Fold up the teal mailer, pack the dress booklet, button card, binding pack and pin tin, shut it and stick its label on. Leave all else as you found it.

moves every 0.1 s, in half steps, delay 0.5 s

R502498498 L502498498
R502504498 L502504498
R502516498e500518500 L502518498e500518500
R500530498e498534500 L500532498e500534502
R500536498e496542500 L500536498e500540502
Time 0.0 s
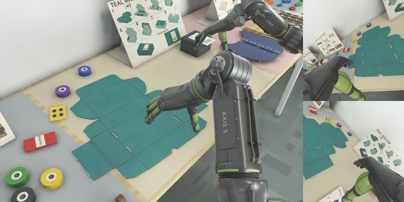C540 R560627474500600500409500541096t515488623i521606624m504606625r487607622l472604602e643620485 L515619370500600500591500459096t515512623i521394624m504394625r487393622l472396602e542609292

R500526498e498532500 L500526498e500532502
R502512498e500518500 L502514498
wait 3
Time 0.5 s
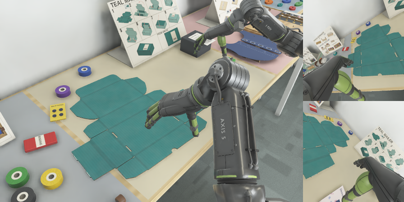C540 R560633474500600500409500541096t515488623i521606624m504606625r487607622l472604602e643627485 L515626370500600500591500459096t515512623i521394624m504394625r487393622l472396602e542615292

hold
B501501498
B507505489
L500498498 B516511476
B526518462
B534523450
B541527440
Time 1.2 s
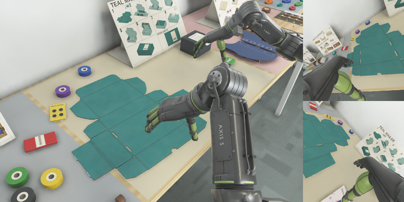C540 R560635474500600500409500541096t515488623i521606624m504606625r487607622l472604602e643629485 L515628370500600500591500459096t515512623i521394624m504394625r487393622l472396602e542617292

B546530433
B550532428
B551532427
B549531429
B546529432
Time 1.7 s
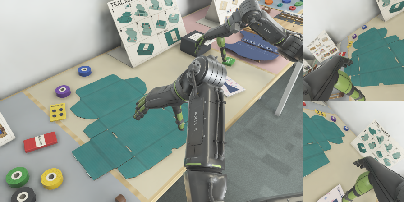C540 R561635482500600500415500552096t515488623i521606624m504606625r487607622l472604602e645629482 L504628385500600501585500447096t515512623i521394624m504394625r487393622l472396602e515617308

B541526439
B535523449
B527518461
B518512474
B508506488
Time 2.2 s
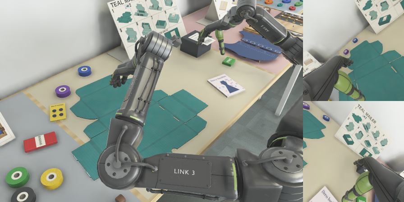C540 R566635500500600500432500573096t515488623i521606624m504606625r487607622l472604602e647629477 L484628422500600500568500427096t515512623i521394624m504394625r487393622l472396602e476617344

hold
hold
hold
hold
hold
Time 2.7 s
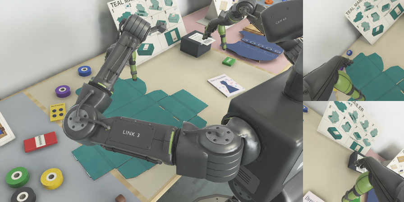C540 R571635509500600500444500583096t515488623i521606624m504606625r487607622l472604602e648629474 L478628444500600500556500417096t515512623i521394624m504394625r487393622l472396602e460617364

hold
hold
hold
L500498498i499500500m500504500
Li498500500m500524497r500516501l500505502
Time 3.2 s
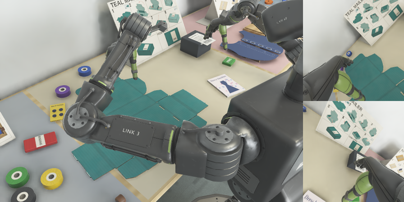C540 R572635509500600500444500583096t515488623i521606624m504606625r487607622l472604602e648629474 L479628444500600500556500417096t515512623i521394624m504394625r487393622l472396602e461617364

Li496500500m501551480r500543492l502529507
Li495500500m502555456r502563465l506558492
R500498498 Lm502535456r503549448l507559464
Lm501513472r502524457l505535455
Lr501504479l501509465
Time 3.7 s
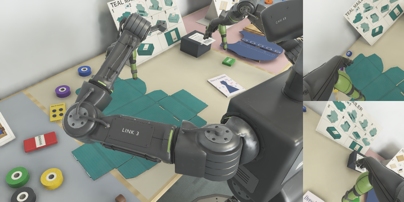C540 R572635509500600500444500583096t515488623i521606624m504606625r487607622l472604602e648629474 L479628444500600500556500417096t515512623i521394624m504394625r487393622l472396602e460617364

Lm500502495
Lr500500498
Ri499500500m500496500 Lr500499496l501499498
Ri497500500m500476497r500484501l500495502 Lr500500498
Ri496500500m501449480r500456492l502471507 Lr500500498
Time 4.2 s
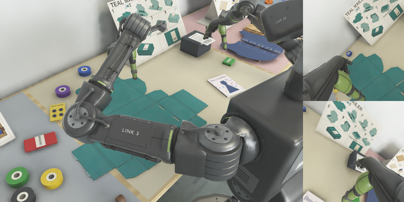C540 R572635509500600500444500583096t515488623i521606624m504606625r487607622l472604602e648629474 L479628444500600500556500417071t515512623i515396624m506455579r490460572l479462569e460617364

Ri495500500m502444456r502437465l506442492 Lr500500499
Rm502464456r503451448l507441464
Rm501487472r502477456l505465455
Rr501496479l501492465
Rm500499495l500500488
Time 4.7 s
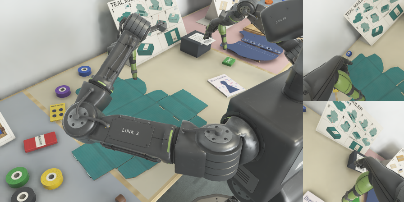C540 R571635509500600500444500583096t515488623i519606624m504591624r487598623l472601604e648629474 L479628444500600500556500417071t515512623i515396624m506457575r490460567l479461560e460617364

Rr500500498l501500498
Rr500501496l501500497
Rr500500498l501500498
Rr500500498l500500498
R496500496498498502500r500500499l500500499
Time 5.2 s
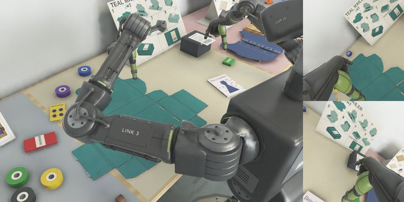C540 R571635509500600500444500583072t515488623i515605624m506544578r490539570l478539563e648629474 L479628444500600500556500417071t515512623i515396624m506457575r490460566l479461560e460617364

R493502489496496504500r500501499
R487504485495494508500e504502498
R482506480493492511500e510502497
R478510474489490513500e508502497
R475510468484488517500e512504495
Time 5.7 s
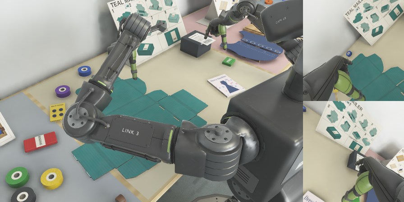C540 R571635509500600500444500583072t515488623i515605624m506543575r490539567l479538560e648629474 L479628444500600500556500417071t515512623i515396624m506457575r490460566l479461560e460617364

R471508461482488521500e510506495
R468506455480486522500e517506493
R467504447474486526500e515506493
R467500443469488529500e519508492
R467492439467490533500e521508490
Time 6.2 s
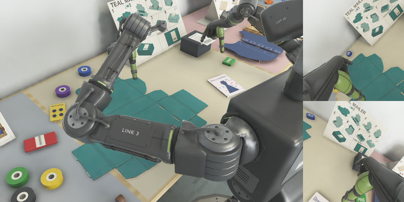C540 R566637503491599491438501578072t515488623i515605624m506543575r490540566l479539560e650630473 L479628444500600500556500417071t515512623i515396624m506457575r490460566l479461560e460617364

R470486435461490535500e521506490
R472476435457492536500e525506488
R473468439452496538500e523506488
R477458446446500539500e525506486
R482450454440504539500e525506486
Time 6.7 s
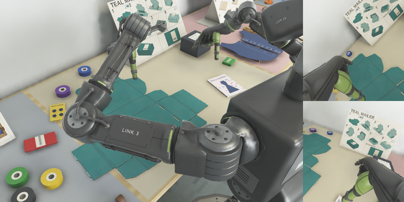C540 R557639491473591470429502570072t515488623i515605624m506543575r490540566l479539560e654631472 L479628444500600500556500417071t515512623i515396624m506457575r490460566l479461560e460617364

R489442471434510538500e525504486
R493438487430516538500e527504484
R497436506427520536500e527502484
R500436526421522535500e519502488
R498434546411524534500e511504493
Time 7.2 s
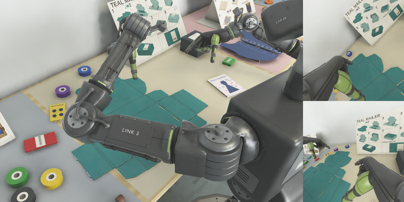C540 R548631473449557436424505565072t515488623i515605624m506543575r490540566l479539560e660633469 L479628444500600500556500417071t515512623i515396624m506457575r490460566l479461560e460617364

R497434562401524531500e500506498
R496438572395520531500e488506505
R495446580387516530500
R490466585383512530500
R489488581381510528500
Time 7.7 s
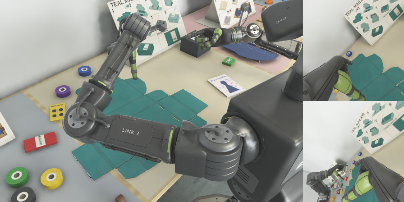C540 R546611472429487430430524567072t515488623i515605624m506543575r490540566l479539560e667633465 L479628444500600500556500417071t515512623i515396624m506457575r490460566l479461560e460617364

R485512575379508523500
R483534561382506520500
R478552540386504516500e467504513
R475564516393502511500
R473568492399498505500
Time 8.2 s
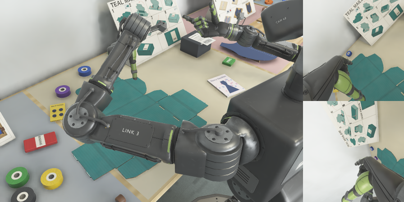C540 R545595495436424495427559533072t515488623i515605624m506543575r490540566l479539560e663635466 L479628444500600500556500417071t515512623i515396624m506457575r490460566l479461560e461617364

R472568471404496499500
R476566454410496496500
R479564438415496490500e479484512
R486560429419496487500e479478512
R491556419423496483500e481482510
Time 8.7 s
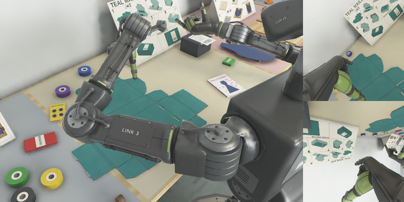C540 R539609513449461577417545468072t515488623i515605624m506543575r490540566l479539560e654634471 L479628444500600500556500417071t515512623i515396624m506457575r490460566l479461560e460617364

R498550413430496480500e481486508
R506542410434496476500e481484508
R512536411440496475500e479480508
R516528411444496473500e485486507
R522522414448494471500e483486507
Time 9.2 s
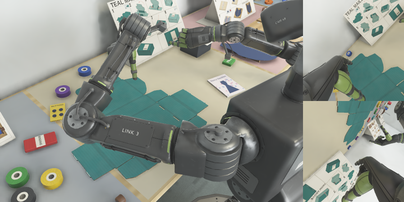C540 R534628500447526580420514442072t515488623i515605624m506543575r490540566l479539560e649631473 L479628444500600500556500417071t515512623i515396624m506457575r490460566l479461560e461617364

R527514418454494472500e486488505
R529510424460496472500e486490505
R530504432464496473500e488488505
R529502440470496475500e490488505
R529496448474496478500e490490503
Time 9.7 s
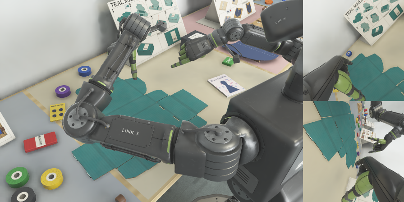C540 R536643473459581542423493437072t515488623i515605624m506543575r490540566l479539560e644626476 L479628444500600500556500417071t515512623i515396624m506457575r490460566l479461560e460617364

R526498454478496480500e490494501
R521496464483496482500e492490503
R519496472487496485500
R516494479489498489500
R511494485493500493500
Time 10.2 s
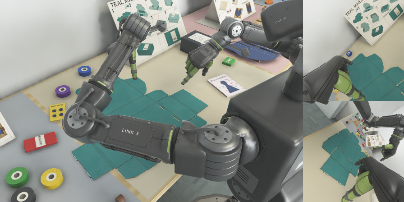C540 R545646453480597510423491437072t515488623i515605624m506543575r490540566l479539560e641623477 L479628444500600500556500417071t515512623i515396624m506457575r490460566l479461560e461617364

hold
hold
hold
hold
hold
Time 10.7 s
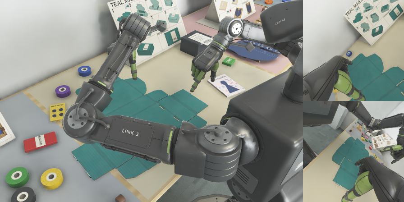C540 R550645444494600496424493436072t515488623i515605624m506543575r490540566l479539560e640622477 L479628444500600500556500417071t515512623i515396624m506457575r490460566l479461560e461617364

R502498496
hold
hold
hold
hold
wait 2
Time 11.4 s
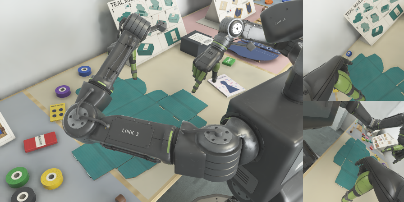C540 R551645443494600496424493436072t515488623i515605624m506543575r490540566l479539560e640622477 L479628444500600500556500417071t515512623i515396624m506457575r490460566l479461560e461617364

hold
R500506498t500510501i500484501 L491506463502516500500t500490501i500511501
R500514498500498500500t500512501i500483498 L481516424502532500500t500488501i500512501
R500518496t500513501i500485496 L473522395502544500500t500487501i500512500
R500518496t500510497i501486483 L470526383502552498500t500490497i500510490
R502520498t500511491 L469528377502554498500t500489491i500512484
R502518500500500500500t501513483i500497492 L469528377504554498500t501487483i501510484e530474316
R502518500t501510486i500501498 L469528379504556498500t501490485i500503492e549448328
R502520498t500509500i501493497m500500499r500500499l500500499 L469526379502556498500t499496492i500502497
R502520500t499497503i500498497m500500499r499500500l500501500 L468524381502554498500t499499500
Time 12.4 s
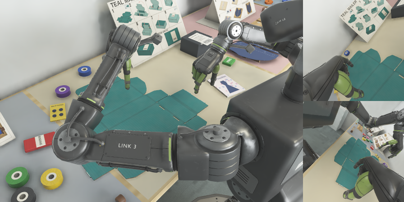C540 R551649443495600495424493435050t515501624i515587621m506543575r490540566l479539560e640624477 L474632427500600502533502406051t515499624i515410625m506457575r490460566l479461560e457622337

R502518500t499499500i500499500r500500501 L468524383504554498500t499495500i501507497m500500498r500500498l500500498
R502520500t500499494i499503500m500500501r500500501l500500501 L470530389504556498500t500498499i500501500m500500499r500500499l500501500
R502520500m500500501 L473540399504558498500t501500498i500499500m500499500
R502520502t500501496 L479554420502558498500m500500501r500500501l500500501
R502518502i500501500 L485564440500554498500
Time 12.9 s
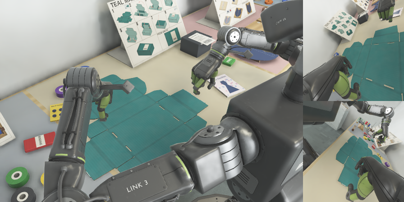C540 R551654443495600495424493435027t516517612i516575608m506544574r490540566l479539559e641626476 L465640394502600504482504402030t516484608i516422609m506457575r490460566l479461560e470608294

R502520502t500500499 L491572461498540500500
R502518502 L496566480498524500500
R502510500 L501540492
R502502500 L502512496
L502500498
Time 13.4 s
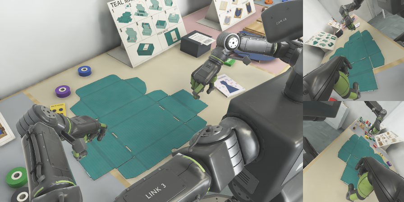C540 R551659443495600496424493435029t516516608i516577607m506543575r490540567l478539560e642629476 L458650370504600506439507421029t516483607i516423608m506456574r490460566l479461560e477601286

hold
hold
L500498502500502500500
R502500502
hold
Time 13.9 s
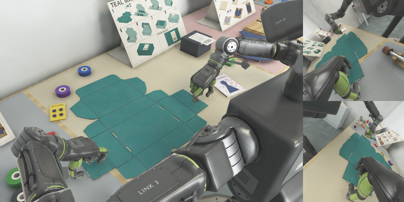C540 R551663443495600495424493435030t516516607i516578607m506543575r490540567l478539560e643630475 L457663364505600505424507435029t516484607i516423608m506457574r490460566l479461560e474603289

hold
hold
R499514506 L502514504
R497530508 L499530506500498500500
R497532506 L499530506
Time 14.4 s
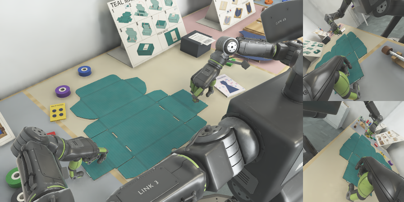C540 R551663443495600495424493435030t516516607i516578607m506543575r490540567l478539560e643630475 L457664364505600505424507436029t516484607i516423608m506457574r490460566l479461560e474604289

R500522502500498500500 L504520504
R495510493 L509508507
R489504487 L517506512t499500500
R483504484 L521506516
R483502486500500498500 L521504518498500500500
R489496491505500492500 L515496513493500505500
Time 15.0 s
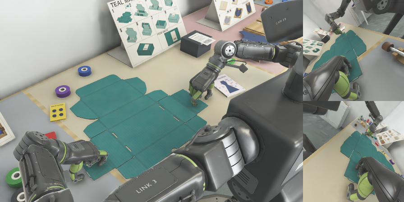C540 R550668444495600495424493435030t516516607i516578607m506543575r490540567l478539560e643633475 L456669365506600505424507435029t516484607i516423608m506457574r490460566l479461560e473605290

R491488491511500487500 L513488511489502511500
R491480491513500485500e455466512 L513482511487502515500
R491476489513500485500t499504498 L513478511486500517500t499496498
R491476487516500483500 L517476512486500517500t499495497
R487476487516500483500t498506497 L519476514486502517500t499494497
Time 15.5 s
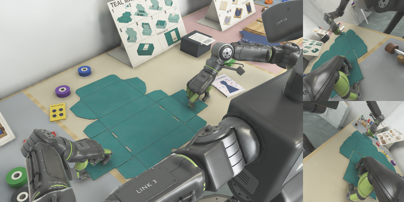C540 R547669442497600497424495435032t516514607i516578607m506543575r490540567l478539560e637633476 L459669367503600503425504434031t516486607i516423608m506457574r490460566l479461560e473605290

R483476484513500485500t498507496 L521478516487502515500t499493496
R483476482511498487500t498508496 L522478518487502513500t498492496
R482478480509498489500t498509495 L524480520489502511500t498491495
R480484480509500491500 L526484520491500509500
R482490480507500493500t497509494 L524488520493500505500t498490494
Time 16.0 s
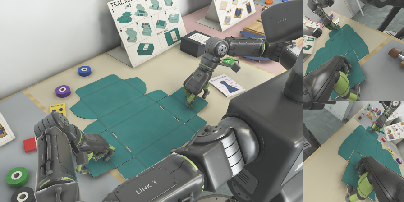C540 R546664441512599510425516436034t517512609i516578607m506543575r490540567l478539560e625624478 L460664368488599490426484435033t517488609i516423608m506457574r490460566l479461560e472606292

R483492482t497509494 L522492518498502502500t498491494
R493496493496498504500 L511496509502502496500t498491494
R507496507489498509500t498506496 L498496498507502489500
R526492524482500517500t498503497 L478492482514500479500t498497497
R539486536480500522500t499500499 L464486471518500476500
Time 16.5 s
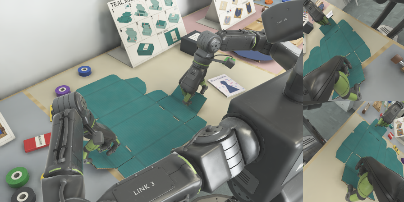C540 R543658438524595521428532439032t517514608i516578607m506543575r490540567l478539560e613617478 L463658371476595480429468437032t516487608i516423608m506457574r490460566l479461560e468610296

R532486527486500517500t501494502 L474484478516500483500t500506502
Rt502493503 L493492491507500495500t501507503
R502498500 Lt502507503
Rt501497501
L502498500
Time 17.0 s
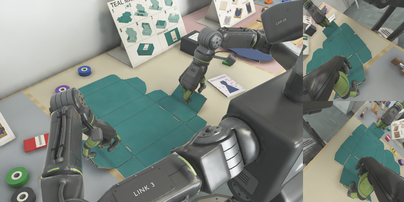C540 R544655439518597515427524436022t514524604i516578607m506543575r490540567l478539560e619619478 L462656370482597485426477437021t515476603i516423608m506457574r490460566l479461560e470608294

hold
Rt500499500 L504496500
L504494500
hold
hold
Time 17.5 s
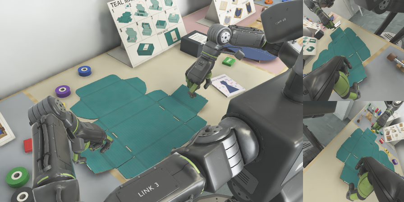C540 R548654442511599510425515435029t516517607i516578607m506543575r490540567l478539560e628621478 L459654367490599491425486435029t516484607i516423608m506457574r490460566l479461560e473605291

hold
R475498490495500506500 L491496531504484496500
R446498479491500509500 L478494564508468495500
R428502472491500509500 L468494588511456493500
R421504467491500509500 L467492603511450493500
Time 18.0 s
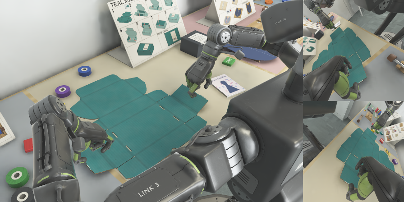C540 R548654442511599510425515435030t516516607i516578607m506543575r490540567l478539560e628621478 L459654367489599491425486436029t516484607i516423608m506457574r490460566l479461560e473605291

R419506461493500509500e431510488 L472492610510448495500
R420508457495500510500e425504483 L482496613508448497500e470538566
R420512453495500506500e422506477 L492498614504450498500e469534578
R422518453498500504500e420508471 L498500616500452500500e470534590
R428524453 L500502616498452502500
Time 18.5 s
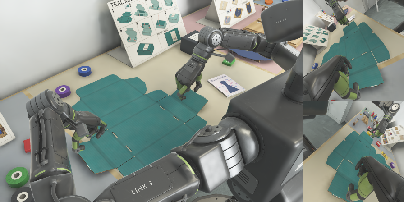C540 R533654436505600503425506435030t516516607i516578607m506543575r490540567l478539560e615624477 L453653385497600496447495415029t516484607i516423608m506457574r490460566l479461560e466613300

R435528458 L500502616498452504500
R455534468 L500502618498454504500
R476538482 L502502619500454502500
R491534491 L502502617498452502500
R499528494 L502502617498452502500
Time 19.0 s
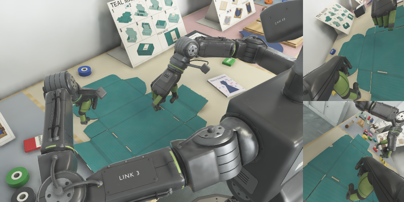C540 R510659423501600500425500434030t516516607i516578607m506543575r490540567l478539560e594626471 L450653416502600497491497400029t516484607i516423608m506457574r490460566l479461560e458623323

R500522496 L500502616498452504500
R502520498 L498504614498454504500
R502526500 L494514608498460502500e546484617
R500532502 L487528597498466502500e553484607
R498534504 L479540574500476504500e547492578
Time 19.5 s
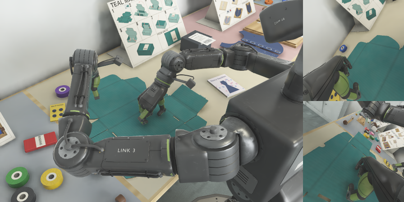C540 R503668419501600500425500434030t516516607i516578607m506543575r490540567l478539560e588630466 L450654448504600495534494406029t516484607i516423608m506457574r490460566l479461560e459626355

R498534504i500499501 L478546548500488502500e538502552
R498534504t499499501 L482532522e522506526
hold
Rt497499501i499500502 L496502500502500502500
hold
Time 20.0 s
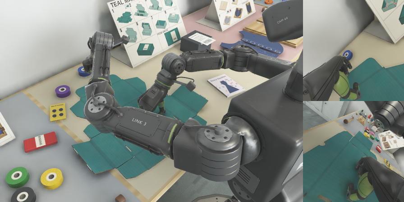C540 R503669419500600500424500434029t517517606i516578607m506543575r490540567l478539560e587631466 L449660475505600494563492423029t516484607i516423608m506457574r490460566l479461560e471623384

Rt496499501
Rt496499501
hold
Rt495499501i499502502 L494502499
L492504501
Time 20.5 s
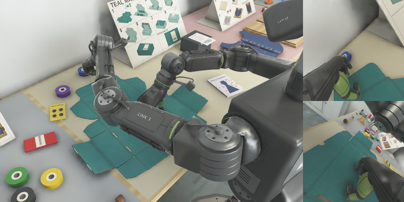C540 R502669419500600501424500434029t518516607i516577607m506543575r490540567l478539560e587631466 L447664478504600495565493424029t516484607i516423608m506457574r490460566l479461560e474624387

L492504501
R500534504t494499501i499503502
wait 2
Rt493499501i499504502 L502514498498500498500
L506528499496500498500
L504532498
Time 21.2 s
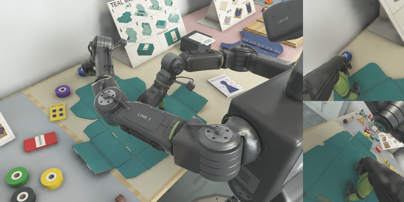C540 R502668419500600500424500435029t518516607i516576607m506543575r490540567l478539560e587631466 L446664478504600495565493424029t516484607i516423608m506457574r490460566l479461560e474624388

L502524498
Rt493499501i499505502 L505516490
Rt492499500 L512514483i500499501
L516514479
Ri499505502 L514514481
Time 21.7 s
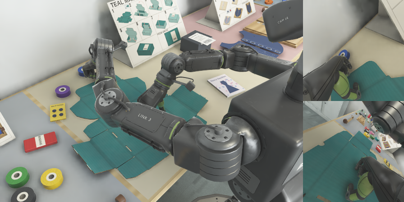C540 R502668419500600500424500435029t517516607i516577607m506543575r490540567l478539560e587631466 L447668478505600493565492424029t516484607i516423607m506457574r490460566l479461560e475626388

L509512487t499501500i500502502
L505510490
Li501508501
Li501510500
Ri499506502 Li501511500
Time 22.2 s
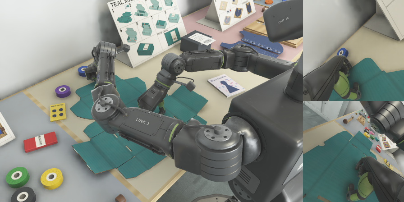C540 R502669418500600500424500435029t515516607i516577607m506543575r490540567l478539560e587631466 L449668475504600495565493424032t516484607i516418607m506457574r490460566l479461560e472628383

Li501512500
Rt495499501 Li501513499
L505514488i501514499
L507514485i501515498
L507512487i502517498
Rt495499501 L505510488i502519497
L505506488i503521496
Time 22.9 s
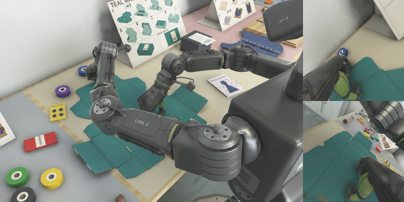C540 R502669418499600500424500435030t515516607i516578607m506543575r490540567l478539560e587631466 L450668475504600495565493424033t515484607i515416608m506457574r490460566l479461560e472628383

L505502488i503522495
Rt495499501i498505503 L505498488498498498500i503523494
L507494489500500500500i503525493
L511490487502500502500i503526492
L513486485502500502500i503527491
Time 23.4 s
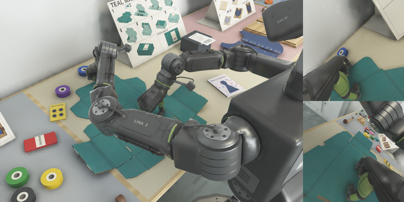C540 R502669419500600500424500435030t516516607i516578607m506543575r490540567l478539560e587631466 L450668474504600495565493424034t515484607i515414609m506457574r490460566l479461560e471628382

L518486483502500502500i504528490
L520486482504500502500i505529489
Ri498504503 L522490478506500505500
L524496476507500507500i505528489
Rt494499501 L526504476505500507500
